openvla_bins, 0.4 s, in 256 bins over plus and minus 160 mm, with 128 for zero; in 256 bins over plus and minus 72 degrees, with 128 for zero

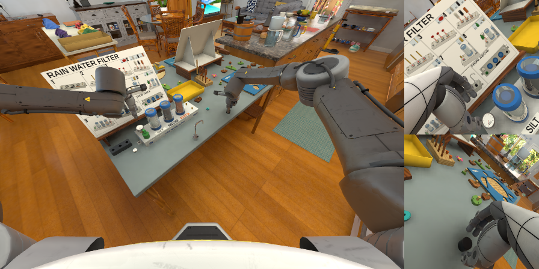R 171 -167 863, 0 64 77, 35 -72 60, 40, tips 14 23 134, 26 79 136, 7 78 135, -11 43 71. L -318 -106 634, 0 64 77, 50 67 -55, 39, tips 14 -23 134, 26 -78 135, 6 -78 135, -11 -44 71. Base. Head 0 50. Camera 593, 0 -64 -77

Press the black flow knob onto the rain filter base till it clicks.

128 133 134 128 128 128 99 128 128 128 128 128 128 128 128 128 128 128 128 128 128 128 128 128 128 95 128 128 128 128 128 128 128 128 128 128 128 128 128 128 128 128 128
